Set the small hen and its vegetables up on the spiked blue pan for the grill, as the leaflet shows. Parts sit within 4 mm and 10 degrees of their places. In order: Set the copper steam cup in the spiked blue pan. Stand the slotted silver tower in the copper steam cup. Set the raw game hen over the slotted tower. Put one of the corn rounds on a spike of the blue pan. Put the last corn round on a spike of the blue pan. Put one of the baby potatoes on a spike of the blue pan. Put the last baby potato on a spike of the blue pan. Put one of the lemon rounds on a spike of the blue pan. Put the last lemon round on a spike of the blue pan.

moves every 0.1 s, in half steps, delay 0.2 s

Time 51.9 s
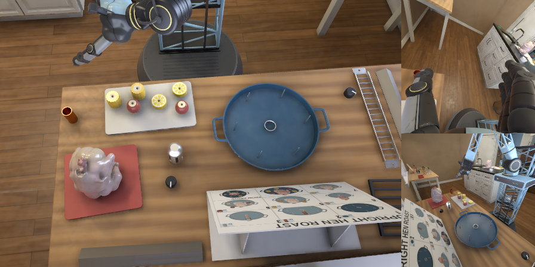C566 R428669404413543523503457590152t500408676i530590678m500590678r470590678e472544452

hold
Ri500503499r500503499
Ri500513494r500513494
Ri500520490r500520490
Ri500528482r500528482
Ri500522485r500522485
Ri500515489r500515489
Ri500507494r500507494
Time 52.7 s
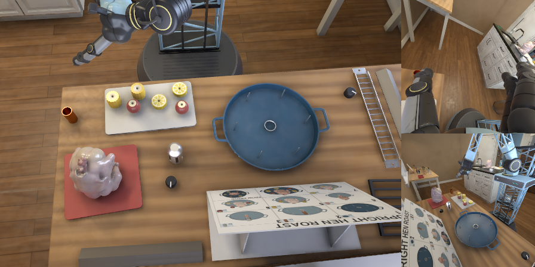C566 R428668404413543523503457590152t500407676i530614666m500590678r470614666e472544452

hold
hold
R500504502494506501500t500504500m500497500
R503512504482516501500t500507500m500493500
R502518502468528503500t500510500m500490500
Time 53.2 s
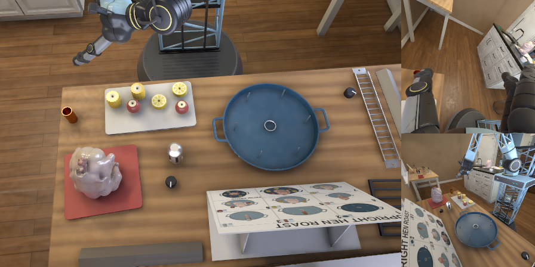C566 R428669404413543523503458591152t500407676i530621660m500590678r470621660e472544452

R500520500456538504500t500511500m500490500
R500522498448544503500t500510499m500490499
R498520498446546503500t500508499m500490499
R495516497448546503500t500506499m500489499
R495516495448548503500t500506500m500489500e486498511
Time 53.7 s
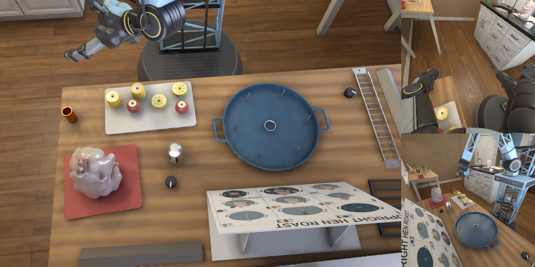C566 R429674404420551532534494594129t500422676i530621661m500575678r470621661e471546450

R495514493448548503500t500507500m500489500e484496513
R495514493448548503500t500508500m500489500
R492512491447548501500t500508500m500489500
R492512491449550501500t500509500m500489500
R492510491451552500500t500509500m500488500
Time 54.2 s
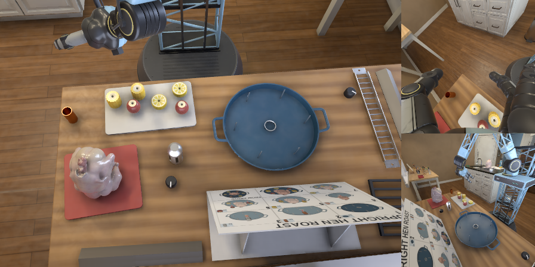C566 R427678403434566536570536562104t500431676i530621661m500558678r470621661e469546452

R492512491451552500500t500509500m500488500
R492512491451552500500t500509500m500488500
R490510492453554500500t500509500m500488500
R490510492455554500500t500509500m500490500
R490510492455556500500t500509500m500495500
